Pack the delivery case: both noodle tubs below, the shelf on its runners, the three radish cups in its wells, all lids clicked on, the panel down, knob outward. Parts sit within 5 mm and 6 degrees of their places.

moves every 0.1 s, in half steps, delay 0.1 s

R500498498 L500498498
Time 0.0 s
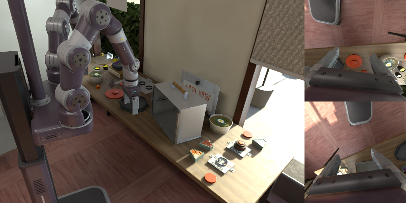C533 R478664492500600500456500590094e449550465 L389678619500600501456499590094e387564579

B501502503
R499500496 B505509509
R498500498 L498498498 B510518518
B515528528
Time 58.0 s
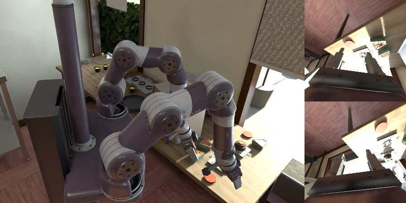C533 R590697414540590518460500592064e543581393 L558704457545590499502500600064e516585457

hold
hold
hold
L509510497499500506500
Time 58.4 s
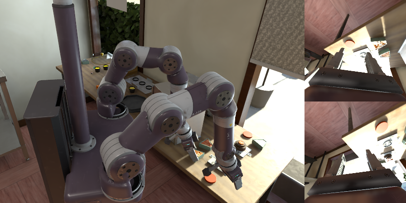C533 R590697414540590518460500592064e543581393 L558704456544590499502500600064e517586457

L522524492500502512506
L541542485500504522500
L554554479501506531505
L563562479502504535500
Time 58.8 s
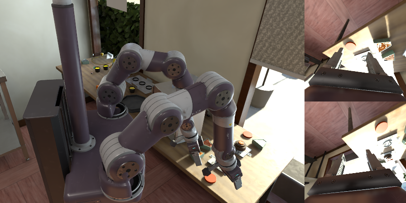C533 R590697414540590518460500592064e543581393 L564711454534594498504500600075e521590456

L562562481502504533504
L558558480503504531500
L552552481501504529500
L539538487500502522500
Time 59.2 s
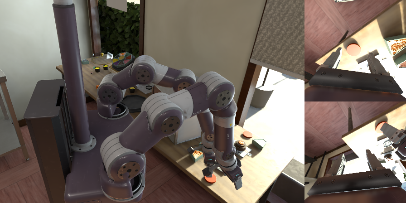C533 R590697414540590518460500592064e543581393 L578724450510600500507499600079e532607453

L524524492500502512500
L509510495501502504500
hold
hold
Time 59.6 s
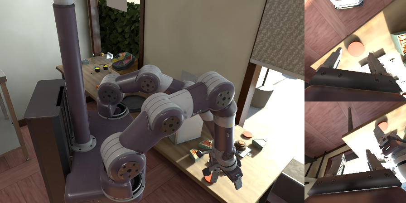C533 R590697414540590518460500592064e543581393 L582729448501600500509500600079e536619452

hold
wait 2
L500498502
hold
hold
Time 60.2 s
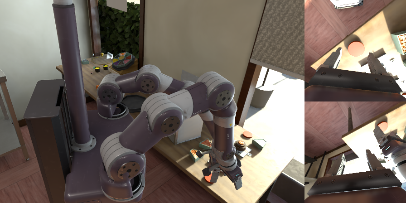C533 R590697414540590518460500592064e543581393 L582729448501600500509499600079e536619452

L498498502
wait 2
L498508502
L497520504500498500497
L495530503
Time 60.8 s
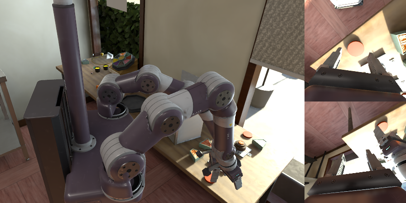C533 R590697414540590518460500592064e543581393 L582729449501600500509499600079e536619452

L495534503
L498528502
L498520502498500500460
L498508500498500500460
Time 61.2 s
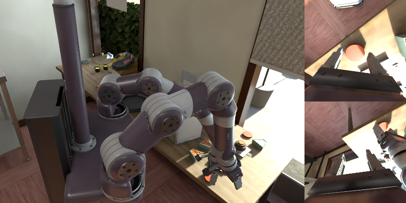C533 R590697414540590518460500592064e543581393 L582736449501600500508500600076e536626453

L496506499500500500490
L496508499500500500490
L496506499500500500490
hold
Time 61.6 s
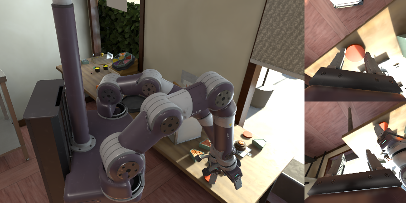C533 R590697414540590518460500592064e543581393 L582737450501600500508500600058e536627453

hold
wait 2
L496488501
L493464503
L493426507500498500500
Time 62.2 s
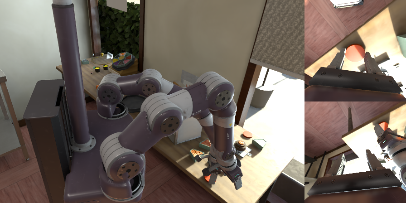C533 R590697414540590518460500592064e543581393 L582736450501600500508500600058e536626453

L488400512
L483386515500496502500
L483384515500496502500
L485384516500496502500
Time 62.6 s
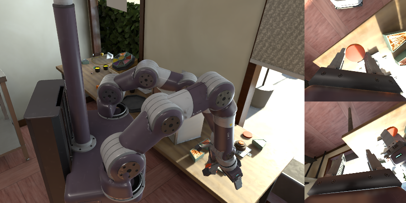C533 R590697414540590518460500592064e543581393 L580718452502600500506500600058e534608454

L485386516500496502500
L485386518500496502500
L483384517500496502500
L483384515500496502500
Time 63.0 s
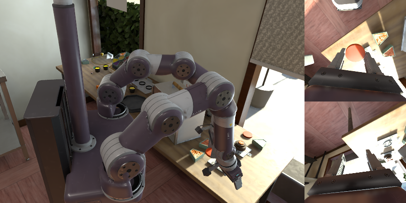C533 R590697414540590518460500592064e543581393 L578695455502600500504500600058e528588457

L483384515500496502500
L483390515502496502500
L485398514502496502500
L490422510500496502500
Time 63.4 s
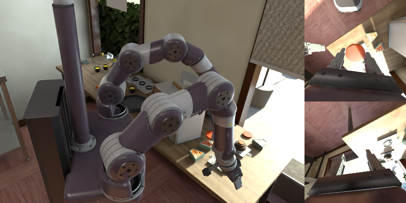C533 R590697414540590518460500592064e543581393 L574672459502600500501500600058e519572459

L493450507
L495474503
hold
hold
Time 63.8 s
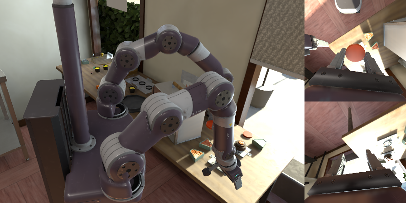C533 R590697414540590518460500592064e543581393 L573661460501600500499500600058e514567459

hold
hold
hold
L496498497
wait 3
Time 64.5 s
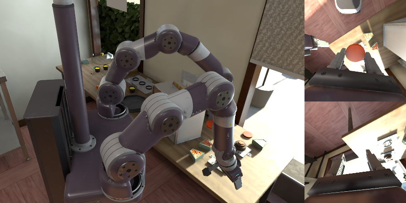C533 R590697414540590518460500592064e543581393 L573661460501600500499500600058e514566459

B504502504
B514506516
B527512532
B540518546
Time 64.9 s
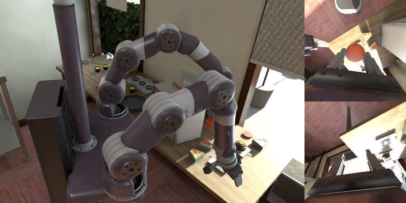C533 R592697419540590519457499590064e545581396 L573660464501600500496500600058e515566462

B548522554
B550523557
B546522554
B537518544
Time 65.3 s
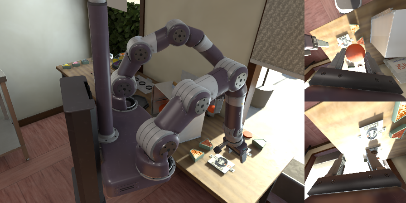C533 R607698455536590525444500583064e562581421 L582661497500600500481501598058e523567482

B524511529
B511505513
L494494489 B508502506
B515502508
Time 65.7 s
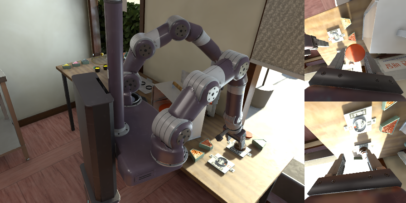C533 R610697471534590527438500579064e569581438 L582661512501600500474501597058e524566495

B526503514
B537505520
B546507526
B553508530
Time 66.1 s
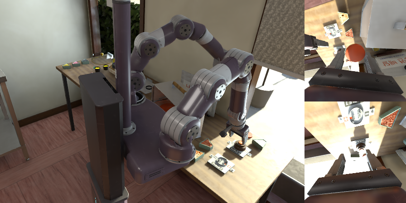C533 R618697483533590529435500576064e578581447 L588660522501600500470500595058e531567502

B558509532
B560509533
B560509534
B558509533
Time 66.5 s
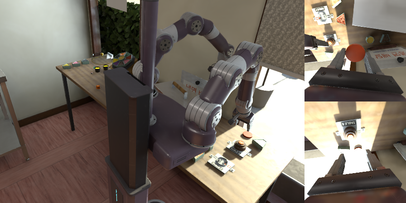C533 R633697510530590532428500569064e595581470 L599661546501600500461500592058e543567521

B554509531
B548507527
B540506523
B530504517
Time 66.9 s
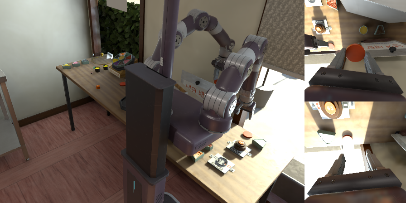C533 R643698536527590534422500563064e609581493 L607661569501600500453501588058e553566539

B520503511
B509501505
hold
hold
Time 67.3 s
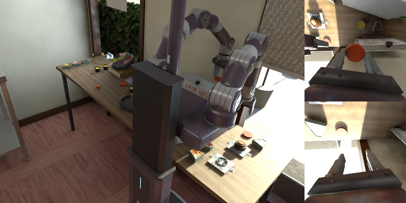C533 R646697545526590535421500561064e614581503 L609661577501600500451500587058e557566547

hold
hold
hold
hold
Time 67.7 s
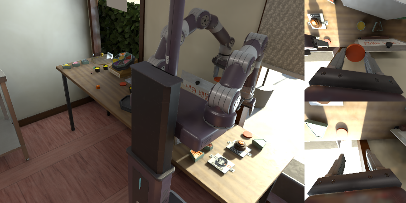C533 R646697544526590535421500561064e615581503 L608660576501600500451500587058e557566547

hold
hold
hold
hold
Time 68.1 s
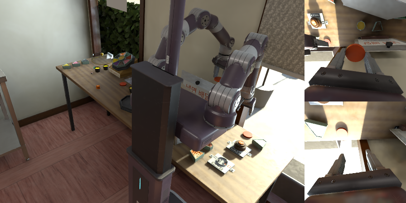C533 R646697544526590535421500561064e615581503 L608660576501600500451500587058e557566547

R505514497495502503503
R513530494490504508506
R524554488481506513500
R531572487476508518505
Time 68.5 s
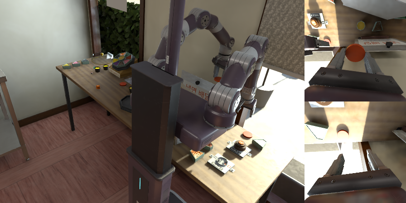C533 R648702544523592530422499562070e616584504 L608661576501600500451500587058e557566547

R535582486474508522500
R535582484474508522504
R533578484476508520500
R529570487478508519500
